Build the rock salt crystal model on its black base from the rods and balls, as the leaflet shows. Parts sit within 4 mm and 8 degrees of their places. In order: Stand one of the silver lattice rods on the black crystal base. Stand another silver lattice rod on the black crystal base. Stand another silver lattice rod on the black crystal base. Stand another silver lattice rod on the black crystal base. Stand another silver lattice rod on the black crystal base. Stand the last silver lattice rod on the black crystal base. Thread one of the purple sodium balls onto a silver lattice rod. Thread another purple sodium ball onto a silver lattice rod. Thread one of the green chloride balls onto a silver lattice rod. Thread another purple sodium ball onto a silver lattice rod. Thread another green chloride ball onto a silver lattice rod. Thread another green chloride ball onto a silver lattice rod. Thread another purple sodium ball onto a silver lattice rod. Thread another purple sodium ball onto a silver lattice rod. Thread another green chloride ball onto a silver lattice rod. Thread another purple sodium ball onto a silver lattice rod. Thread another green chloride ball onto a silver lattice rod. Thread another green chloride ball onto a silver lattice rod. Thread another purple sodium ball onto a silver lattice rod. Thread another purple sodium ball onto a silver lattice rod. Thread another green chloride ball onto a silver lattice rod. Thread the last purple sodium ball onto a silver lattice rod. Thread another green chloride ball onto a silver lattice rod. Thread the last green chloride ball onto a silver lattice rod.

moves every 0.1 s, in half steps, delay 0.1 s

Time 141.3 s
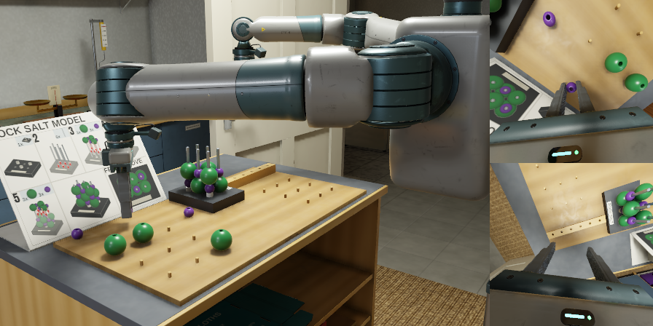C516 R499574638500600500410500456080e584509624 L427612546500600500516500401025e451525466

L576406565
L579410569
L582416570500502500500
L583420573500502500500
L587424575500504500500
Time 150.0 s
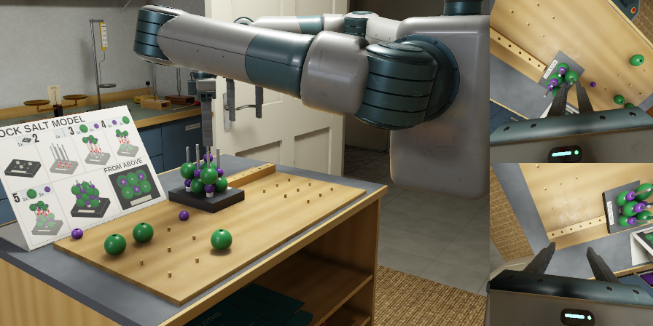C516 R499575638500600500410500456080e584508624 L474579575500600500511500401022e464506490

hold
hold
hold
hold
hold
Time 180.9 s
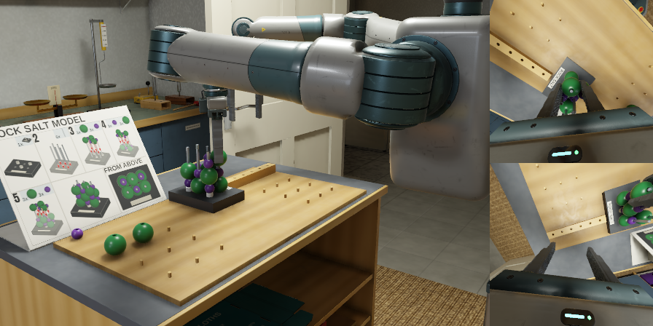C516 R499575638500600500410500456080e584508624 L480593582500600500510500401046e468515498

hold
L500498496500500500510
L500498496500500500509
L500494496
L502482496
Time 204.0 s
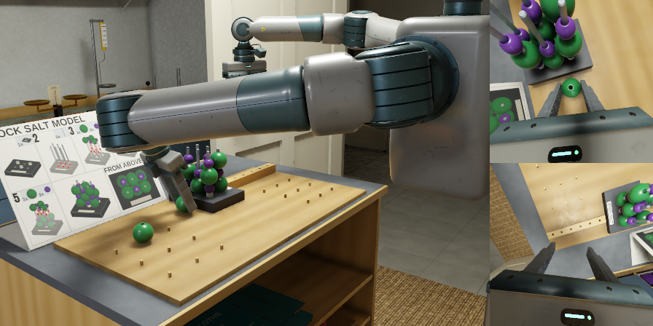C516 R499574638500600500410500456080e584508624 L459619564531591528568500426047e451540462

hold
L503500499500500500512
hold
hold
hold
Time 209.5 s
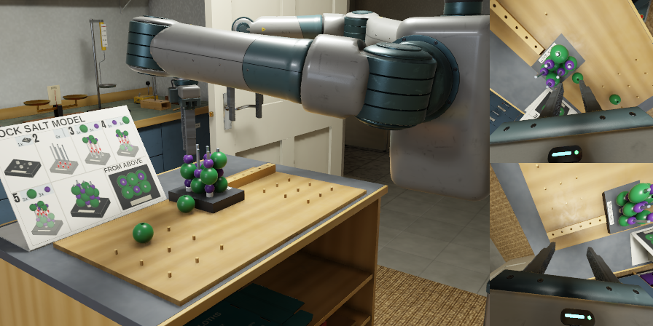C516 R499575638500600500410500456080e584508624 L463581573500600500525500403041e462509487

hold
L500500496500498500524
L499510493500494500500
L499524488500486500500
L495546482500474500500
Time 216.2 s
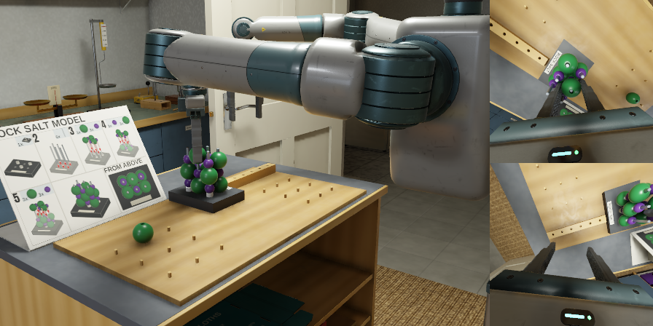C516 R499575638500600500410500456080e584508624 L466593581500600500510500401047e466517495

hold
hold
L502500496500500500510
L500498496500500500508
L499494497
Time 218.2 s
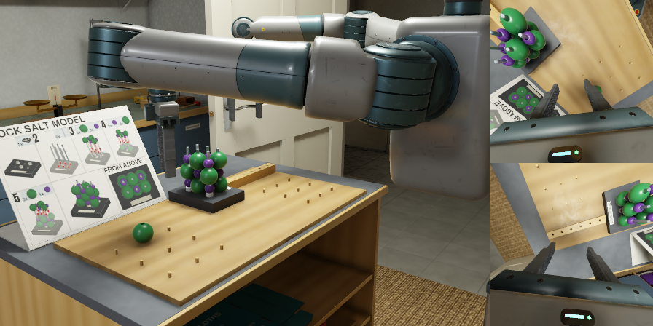C516 R499574638500600500410500456080e584508624 L449592542500600501535501407064e449514456

L458568395498482499500
L461566403498482499500
L465562412500484500500
L472548430500486500500
L482536448500490500500
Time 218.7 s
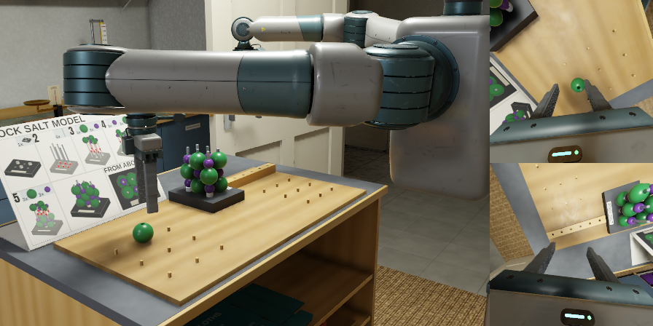C516 R499574637500600500410500456080e584508624 L441606522500600500547500412064e447521438

L490518469
hold
hold
hold
hold
hold
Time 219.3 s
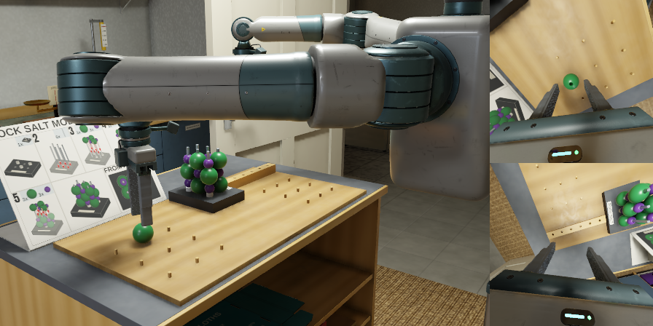C516 R499574638500600500410500456080e584508624 L440608518500600500549500413064e447523435

hold
L502498501
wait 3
L503508499
L503520499e499508511
L503540499e500520513
L503552499e500524513
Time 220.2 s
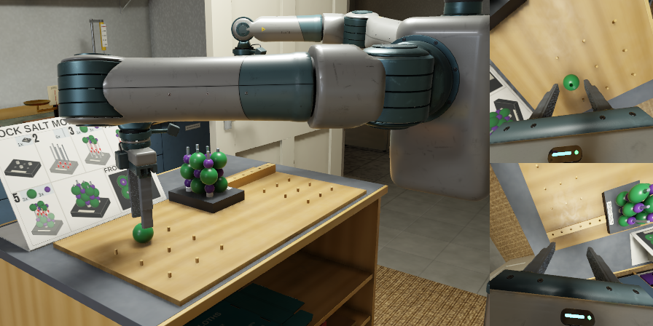C516 R499574637500600500410500456080e584508624 L440611518500600500549500413064e447524435

L503552499
L503542499
L503524499
hold
hold
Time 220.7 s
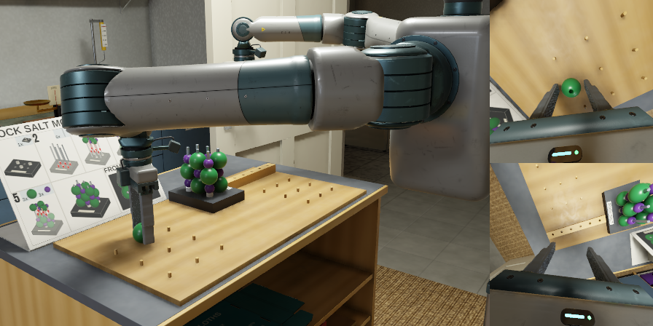C516 R499574638500600500410500456080e584508624 L440619519500600500549500413064e447528437

hold
L501498498500500500479
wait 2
L503498499
L502490501
L502476501500496500495
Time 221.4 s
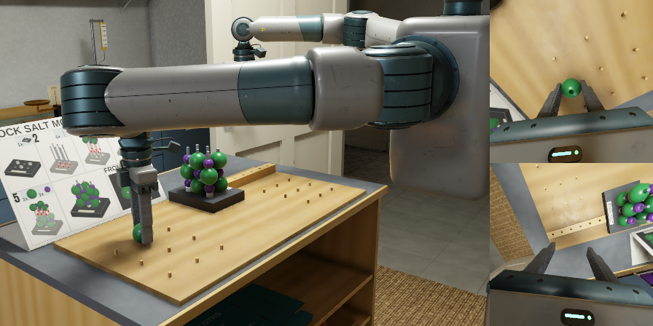C516 R499574638500600500410500456080e584508624 L440619518500600500549500413047e447528437

L506450507500488500500
L510420518500476500500
L516400538500464500500
L523394561500458500500
L530400584500454500500
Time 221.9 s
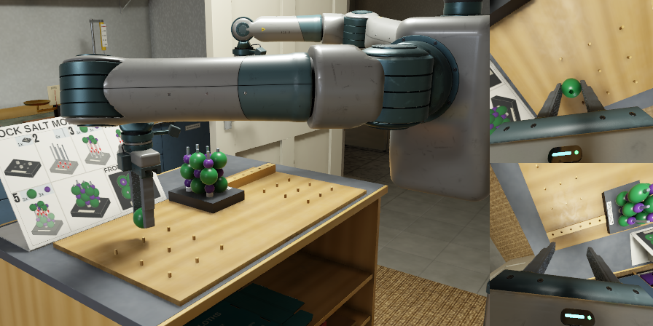C516 R499574637500600500410500456080e584508624 L441606522500600500561500421047e447521440

L534412599500452500500e513454601
L538424610500452500500
L540434615500452500500
L543444618500452500500
L545448619502452501500
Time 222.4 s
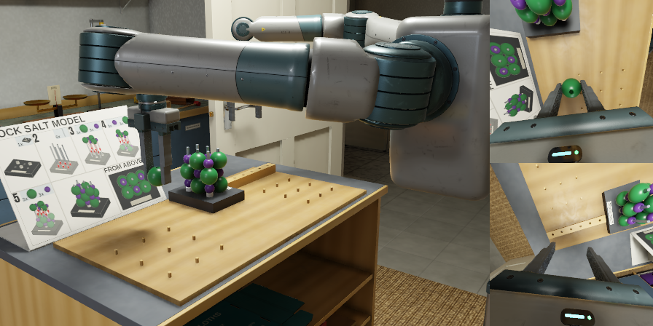C516 R499575638500600500410500456080e584508624 L448590544501600500584499446047e451512462

L546452622502452501500
L543456623501452503500
L545460624501452503500
L544464625502452501500
L543470623502452501500
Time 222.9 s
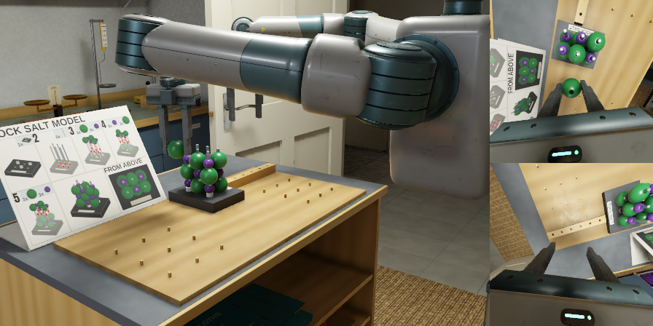C516 R499575638500600500410500456080e584508624 L457581570500600499598499479047e462509488

L542476620502454501500
L539484603501460503500
L529490577501470503500
L518494548501482503500
L508496521502490501500
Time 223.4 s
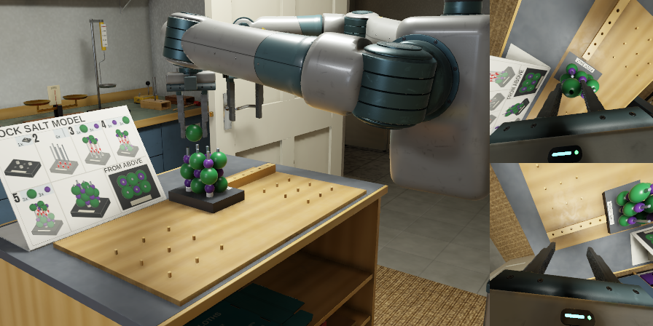C516 R499575638500600500410500456080e584508624 L465577593500600499600500508047e478509509

hold
hold
hold
hold
hold
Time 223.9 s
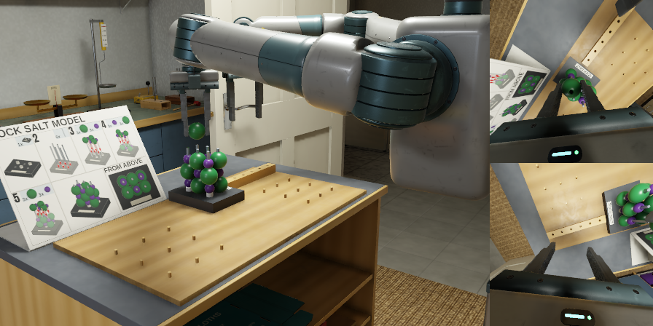C516 R499574638500600500410500456080e584508624 L465577595500600500599500511047e479509510

hold
L501498494
L500498491
hold
hold
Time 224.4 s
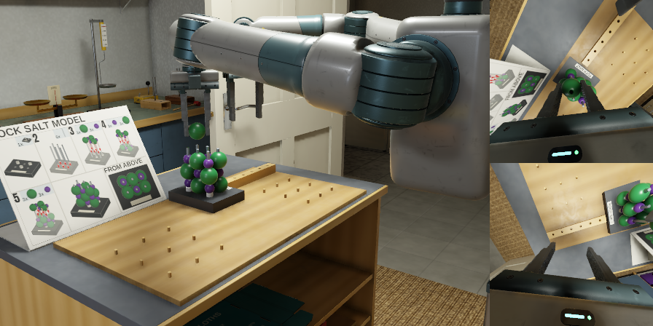C516 R499575638500600500410500456080e584508624 L465577594500600500599500511047e479509509

hold
L502498496
hold
L502500496
L502508496
L502518496
L502530496
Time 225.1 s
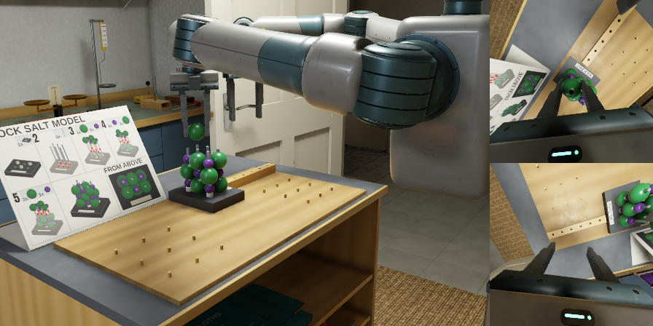C516 R499575638500600500410500456080e584508624 L465578594500600500599500511047e479510510

L502538496
L502558496
L500572496
L500570496
L502556496
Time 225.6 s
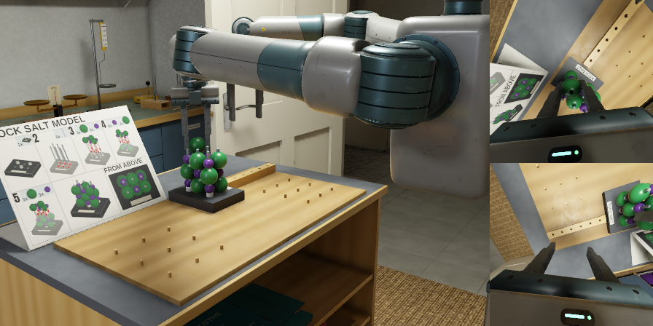C516 R499575638500600500410500456080e584508624 L465591594500600500599500511047e478517510

L502530496
L502514496
hold
L502498496500500500510
L502498496500500500509
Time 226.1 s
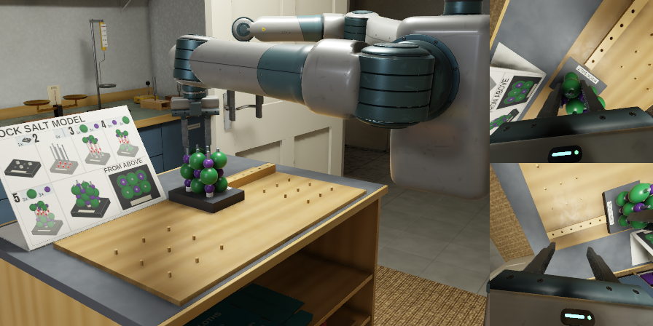C516 R499574638500600500410500456080e584508624 L465595595500600500599500511057e478519510

L502494496
L500480496
L501460494
L496428489
L489406480502500501524
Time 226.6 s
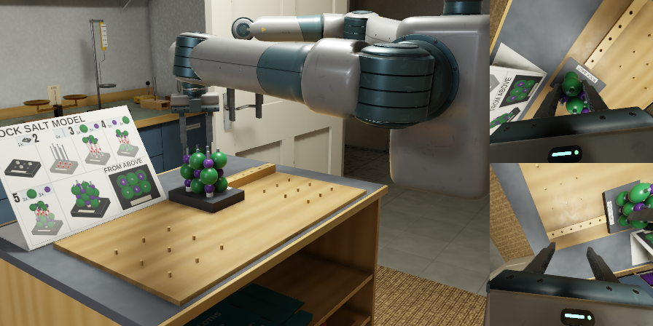C516 R499575638500600500410500456080e584508624 L465590594500600500599500511056e478516510

L469406453
L445424422500500500500
L426450398e438464415
L415472387
L415484387
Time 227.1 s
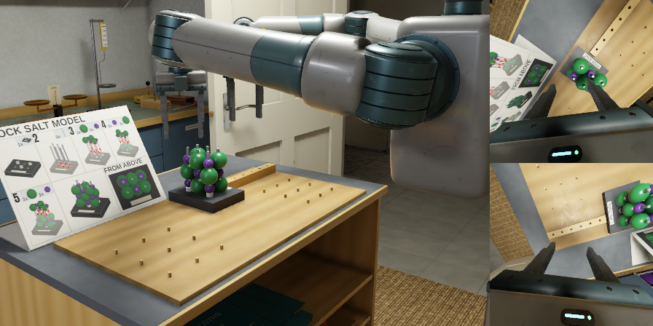C516 R499575638500600500410500456080e584508624 L453575580500600500599500511080e467506494

L422492392
L438494415
L457498436
L475498464
hold
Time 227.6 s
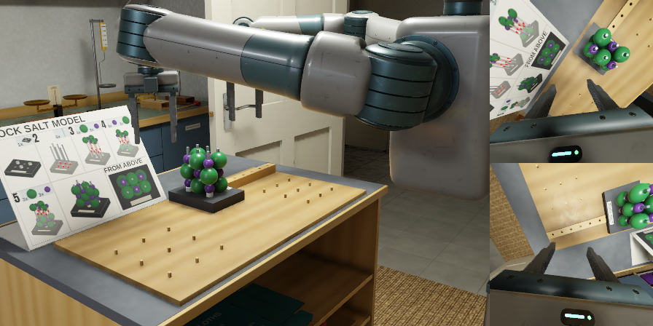C516 R499574638500600500410500456080e584508624 L441574563500600500599500511080e458505479

hold
L502498496
hold
hold
hold
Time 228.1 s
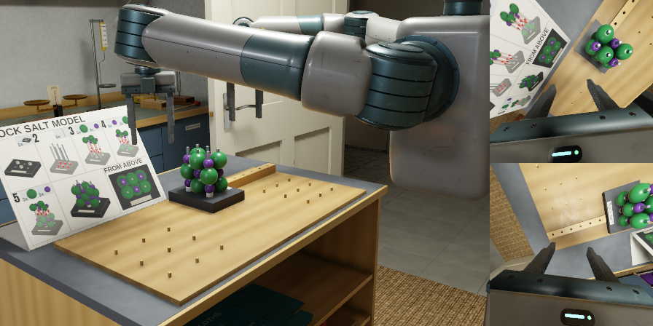C516 R499575638500600500410500456080e584508624 L440574563500600500599500511080e458505479

hold
hold
hold
hold
hold
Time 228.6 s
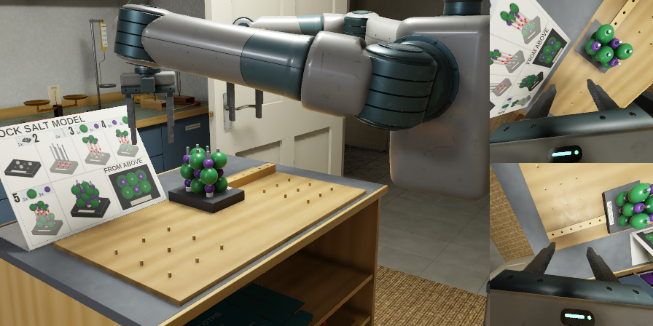C516 R499575638500600500410500456080e584508624 L440574563500600500599500511080e458505479

done
